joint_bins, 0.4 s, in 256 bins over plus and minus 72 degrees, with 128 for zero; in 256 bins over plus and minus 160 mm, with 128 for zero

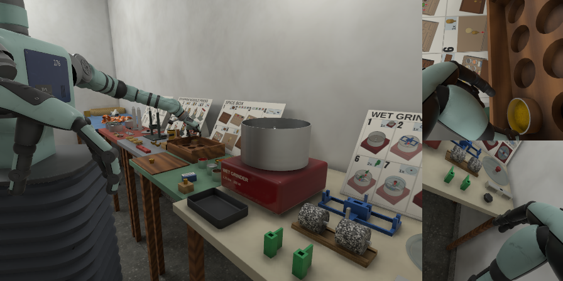R joints 30 140 -57 138 84 -14 45, 310 -427 262, 0 0 -100, 100 0 0, 81, tips 13 -10 103, 18 89 104, 3 90 105. L joints 17 77 -29 73 92 -33 -27, 479 601 78, 14 35 -93, -93 36 0, 34, tips 13 -7 104, 13 -71 105, 5 -36 62. Torso joints 301. Base. Camera 445 -671 364, 10 97 -24, 99 -10 -2

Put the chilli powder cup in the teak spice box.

128 128 128 128 128 128 128 255 128 128 128 128 128 128 128 128 128 130 133 125 152 108 121 164 124 128 130 128 128 125 128 128 128 128 128 128 128 128
